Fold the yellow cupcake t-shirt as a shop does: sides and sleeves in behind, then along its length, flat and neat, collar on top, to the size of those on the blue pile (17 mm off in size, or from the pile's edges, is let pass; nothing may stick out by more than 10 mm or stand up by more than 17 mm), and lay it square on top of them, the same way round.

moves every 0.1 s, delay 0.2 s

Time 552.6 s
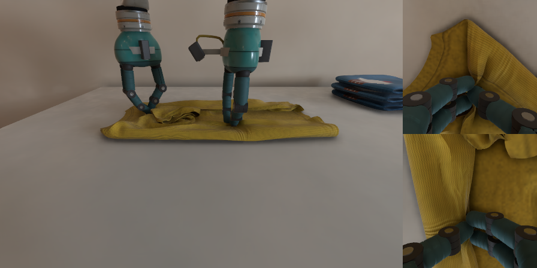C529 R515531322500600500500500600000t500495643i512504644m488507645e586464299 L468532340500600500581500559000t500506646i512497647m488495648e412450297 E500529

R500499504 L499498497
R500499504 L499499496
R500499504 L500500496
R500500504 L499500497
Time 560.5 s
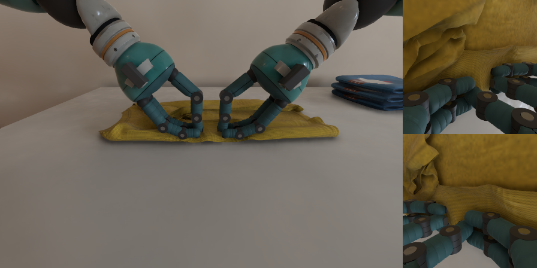C529 R511532313435576501576565501000t500495645i512502646m488502645e615473281 L497532313564577500577436501000t500503644i512497646m488497646e393464288 E500529

Rt500509496i500494497m500495498
hold
R499505500
R499505500499500500500
Rt500510495
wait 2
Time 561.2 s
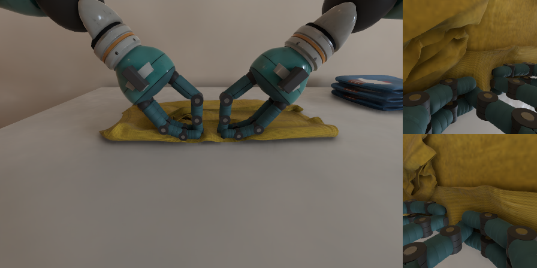C529 R511533314436577501577564501000t500495645i512500645m488500645e615474281 L497533313564577500577436500000t500504644i512498645m488498645e393464289 E500529

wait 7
R502492499499500500500 L498490500500500500500
R505480499 L495478500
R508478500 L491477500
R513484500499500500500t500509496 L486484499
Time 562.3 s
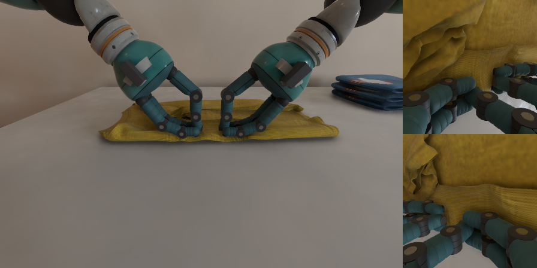C529 R511530313436577500577564500000t500495645i512501646m488501645e615473280 L496530313564577500577436501000t500504644i512497645m488498646e393463288 E500529

R521490501 L480490499
R527494502 L475494500
R518498501t500504498i500498499m500498499 L482498500t500495498i500503499m500503499
R506500500t500501500i500501500m500501500 Lt500499500i500500501m500500501
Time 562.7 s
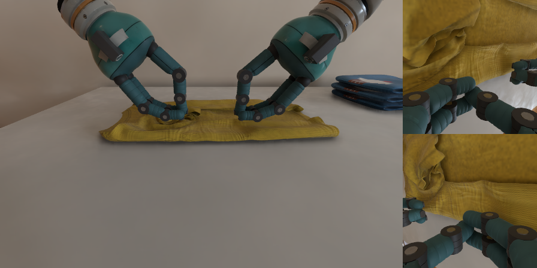C529 R519524314436577499577564499000t500495645i512501646m488501646e619468277 L489524313564577500577436500000t500504644i512497645m488498646e387459283 E500529

Rt500500499i500501500 Lt500500499m500499500
Lt500500499
Rt500501499 L500500500t500499499i500501499m500501499
R500500500m500499500 Lt500497500i500502499m500502500
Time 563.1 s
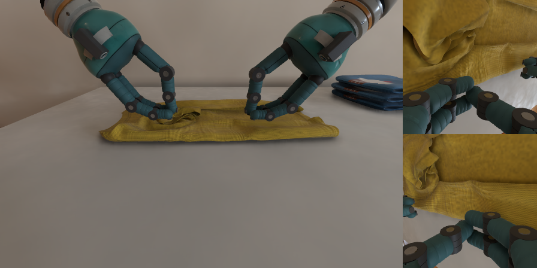C529 R522524314436577499577564499000t500495645i512503646m488503646e622467273 L486523313564577500577436500000t500505645i512496647m488496646e384459280 E500529

R500501500t500503500i500498500m500498500 L500501500m500502500
R501512498501500500500 L500512498500500499500m500502499
R501525496t500502499i500499499m500499499 L501526496t500499500i500501500m500501500
R500521497t500501500i500500499m500500499 L501522497e501508502
R500508499t500503499i500497499m500498499 L500509499t500497499i500503499m500503499e501501501
